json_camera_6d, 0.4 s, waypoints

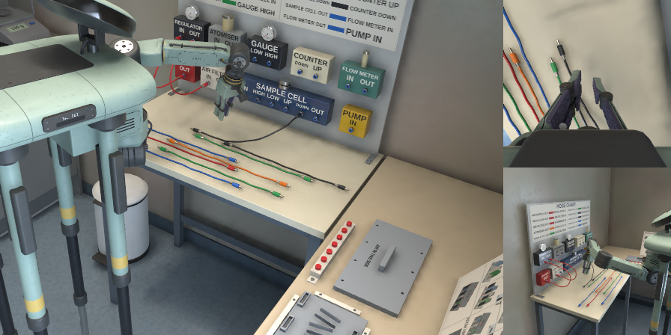R -103 -197 1928, -26 67 70, 76 -31 57, 20. Base. Camera 984, 8 -84 -54
{"arm": {"position": [-0.103, -0.197, 1.928], "rotation": [-0.600, -0.677, 0.427, 0.758, -0.310, 0.574], "gripper": 0.020}, "base": [0.000, 0.000, 0.000]}

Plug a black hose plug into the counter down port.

{"arm": {"position": [-0.190, -0.182, 1.948], "rotation": [-0.795, -0.564, 0.224, 0.518, -0.438, 0.735], "gripper": 0.020}, "base": [0.000, 0.000, 0.000]}
